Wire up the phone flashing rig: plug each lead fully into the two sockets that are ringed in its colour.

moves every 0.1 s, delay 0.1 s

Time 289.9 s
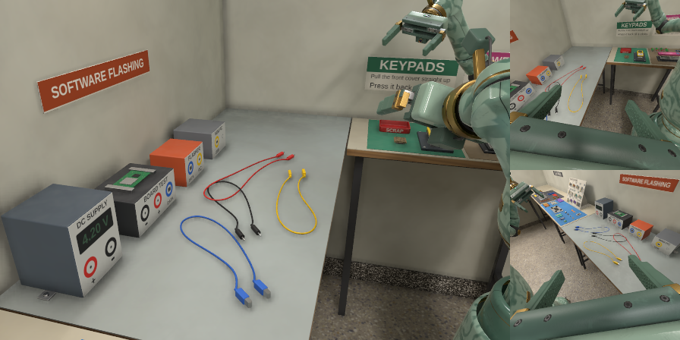C525 R601542536434548442430488570110e686569582 L566551403494538592595530494110e604592342

hold
B501500500
B503501500
R500500500 L500500500 B507501500
B510502500
B513503500
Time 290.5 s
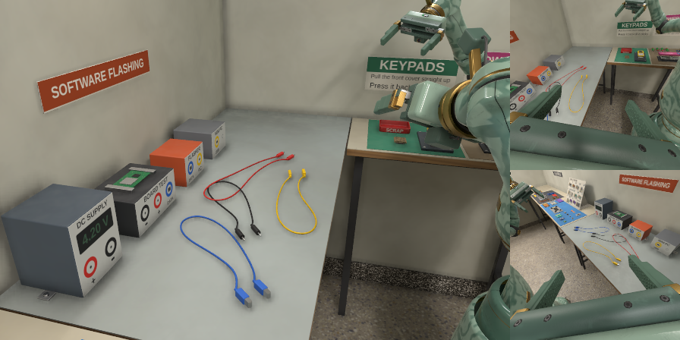C525 R600542537434548442430488570110e684569582 L564551403493538592595530495110e603592342

B517504500
B520504500
B522504499
B524505499
B526505500
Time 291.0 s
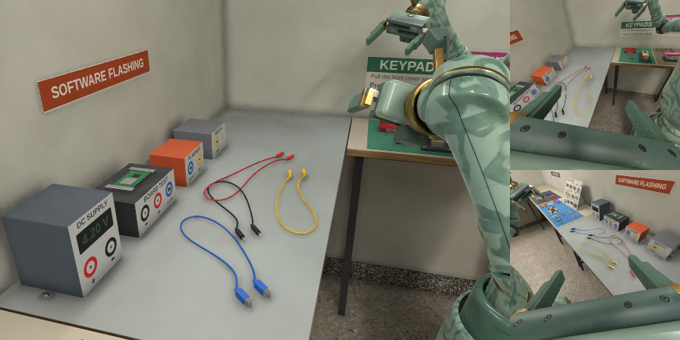C525 R590543540434548442430488570110e675569585 L554551406494538592595530494110e594592345

B528506500
B529506500
B530506499
B531506500
B531507500
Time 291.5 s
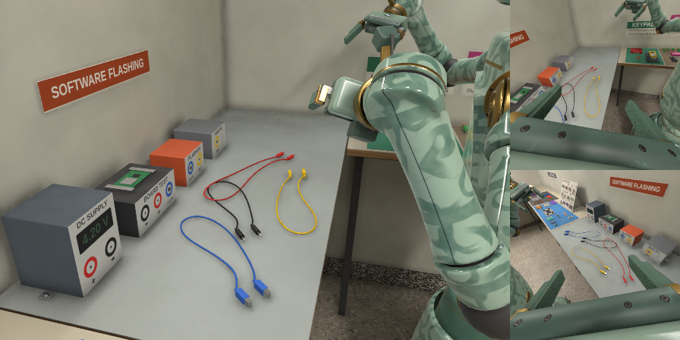C525 R575542544434548442430488571110e661569589 L539551410494538592595530494110e579592349

B531507500
B531506499
B530506499
B528505500
B526505500
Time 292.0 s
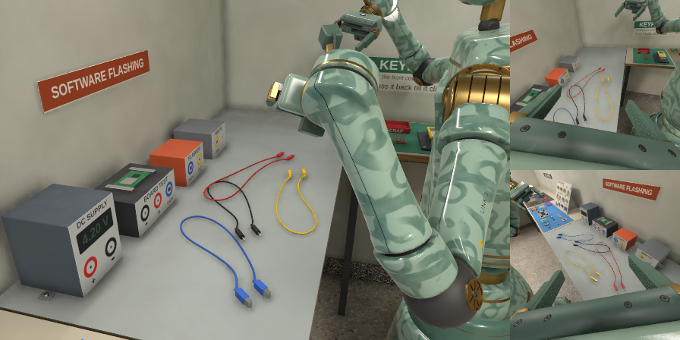C525 R558543549434548442430488571110e644569593 L522551415494538592595529494110e562592353

B524505500
B522505499
B519504500
B516503500
B513503500
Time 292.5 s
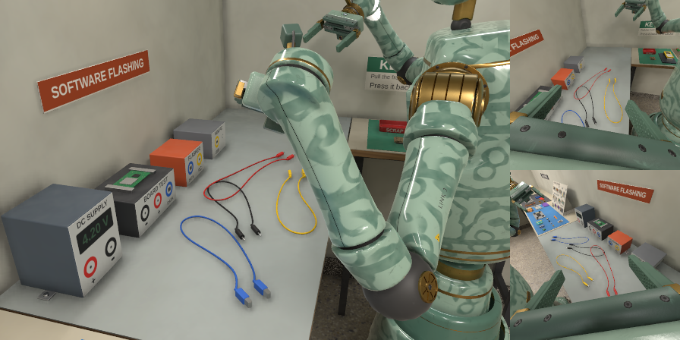C525 R547543552434548442430488571110e632569597 L510551418494538592595529494110e550592357

B511502500
B507501500
B504501500
hold
hold
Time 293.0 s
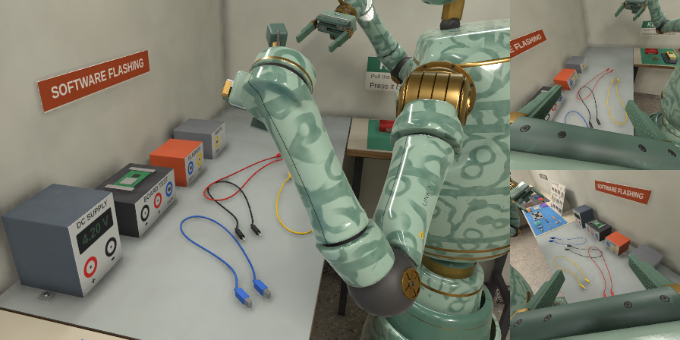C525 R543543553434548442430488571110e627569598 L507551419494538592595530494110e545592358

hold
hold
R498508496503498499460
R495518491507496497460
R491528487511494495460
R489536484514492494460
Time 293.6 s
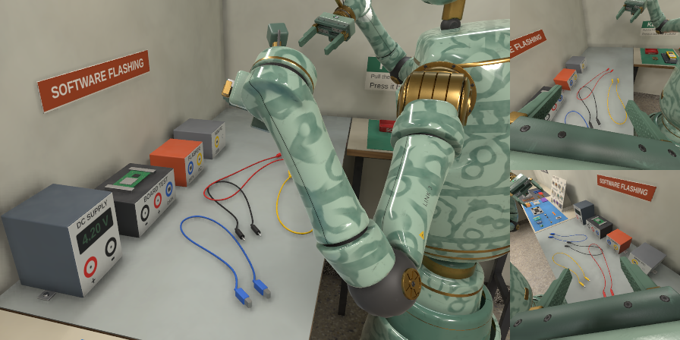C525 R542546551436552443428487568070e626568598 L507551419494538592595530494110e545592358

R489540482514491494465
R489541482514490494500
R489541482514489493500
R490540483514489493500
R490540484514489493500
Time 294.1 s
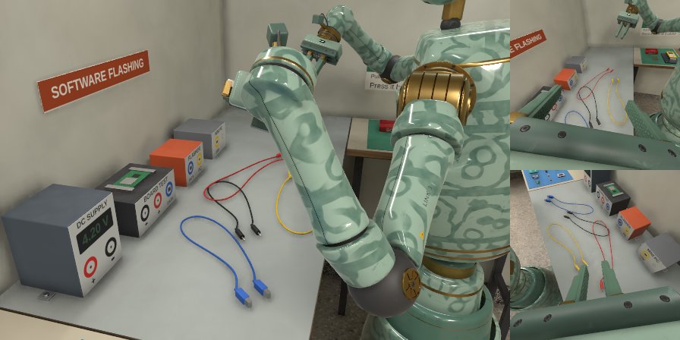C525 R536568542454572449415480549023e615568597 L507551419494538592595530494110e545592358

R490540484513489492500
R491540484512488492500e470503489
R491540484512488492500
R492541484511487492500
R492540485511487492500
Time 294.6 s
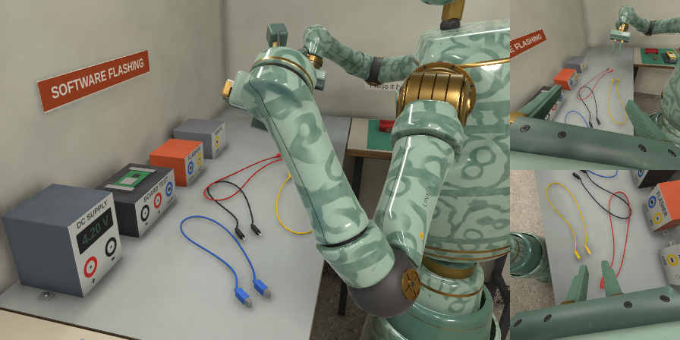C525 R530590533476588460404485525023e600568592 L507551419494538592595529494110e545592358

R494541486510487492500
R495540488509488492500
R497532492508490493500
R499522495506493495500
R500512497503496497500
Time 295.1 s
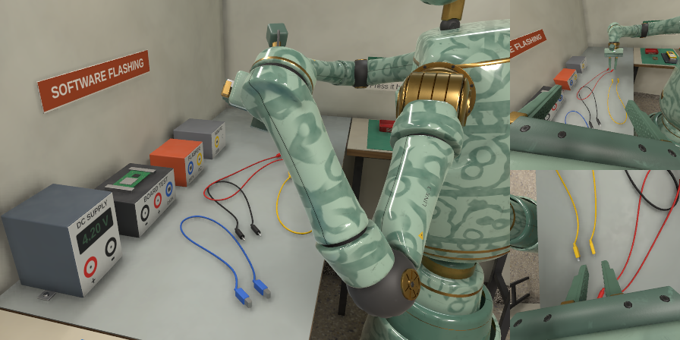C525 R527611527498596473400498500023e586569584 L506551419494538592595529494110e545592358

hold
hold
hold
hold
R501506499 L501500500500500500460
R501513497 L501499500500500500460
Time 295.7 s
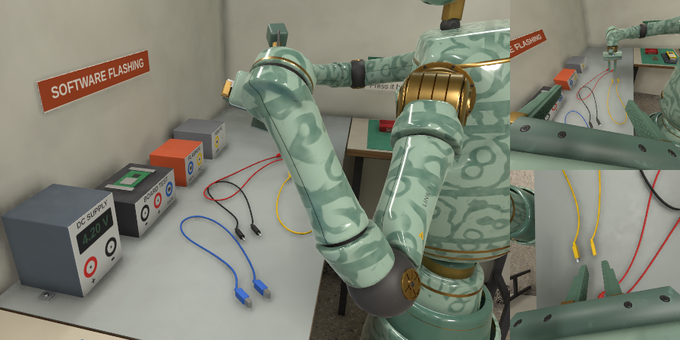C525 R527614526501597476400500497023e584569582 L507551419494538592595530494110e545592358

R501520495 L500499500500500500460
R500524494e502517494 L500500500500500500460
R500523494 L500500500500500500469
R500519495500500501500 L501500501
R500514497 L501503506499500497500
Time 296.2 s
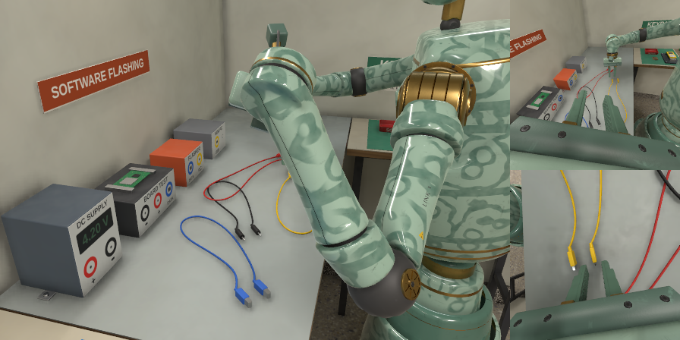C525 R527625524501597476400501497023e585575580 L506551419494538592595529494029e545592358

R501509498 L501507514499499494500
R501504499 L501511524498498490500
R500502499500500500476 L502514530498498487500
L502516533497498486500
R500499500 L502517533497497486500
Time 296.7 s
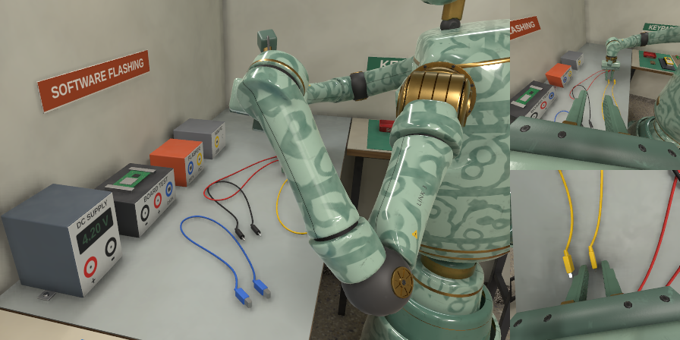C525 R527629523501597476400500497022e585578579 L507556429498541591599516495029e543593360

R501495500 L502517533497497486500
R501491500 L502516533496497486500e487502511
R501484500 L501516533496497486500
R500480500499499501500 L501517533496496486500
R500483499498498502500 L502517533496496486500
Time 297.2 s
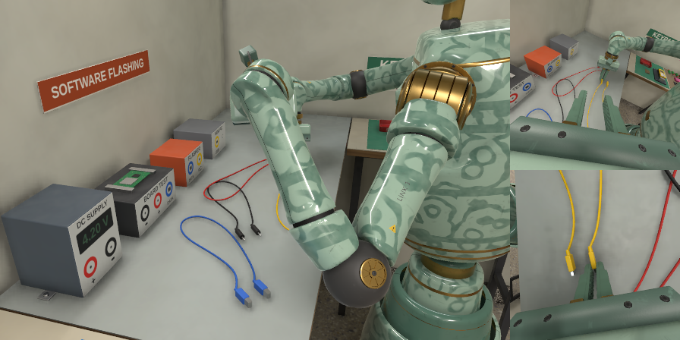C525 R527626523500597476400500497007e585576579 L507565447505547588599490500029e537593365

R499488499497496505500 L502517533496496487500
R497488499495493509500 L502517533496496487500
R496485497493490512500 L502517533495496487500
R494484496493489513500 L502517533495496487500e484506524
R493484496494489513500 L502517533495495487500e486508527
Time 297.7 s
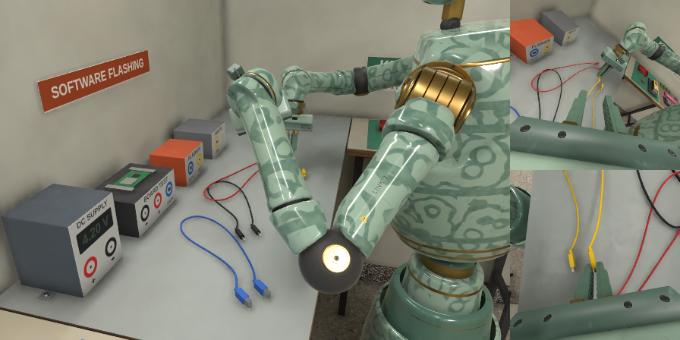C525 R526618522491595468402487487007e588574582 L508574464512552584593465509029e529594373

R491485496494490514500 L502517532495495487500e487507528
R490485495494490515500 L502517532494495487500e489506528
R489486494495491515500 L503517533494495487500
R488486494495491515500 L503517533494495488500
R487488494496491515500 L502519532494495488500
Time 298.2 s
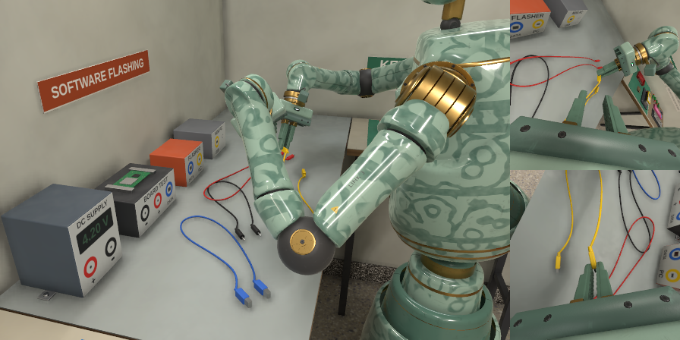C525 R521610519475586456413460472007e592577584 L510583482518557580581445521029e522598388

R487489494496491516500 L503519531494495488500
R486489493496492516500 L504519531494495488500
R487490493497493516500 L504517530494494488500
R489491495498494513500e502510496 L504515524494495491500
R492494496499496509500 L504511517496497494500
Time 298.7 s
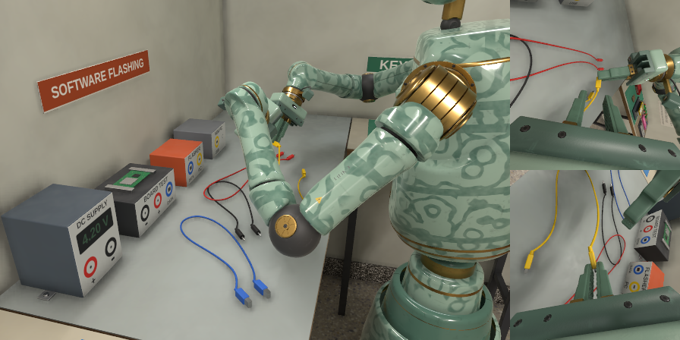C525 R513604516460573445433435463007e595581584 L511594499525561575564432534029e520601403

R496497498499498505500 L503506508498498497500
L501501502
L501500500500500500500
hold
hold
